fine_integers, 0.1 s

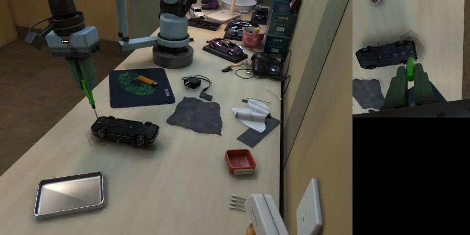R 307 -388 150, 11 11 -99, -69 -71 -15, 14. Camera 901 -485 484, -70 40 -60, 47 88 4
30674,-38783,14960,-27776,11348,-883,1443

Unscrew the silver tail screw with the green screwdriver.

30362,-39101,14359,-28617,9121,-986,533
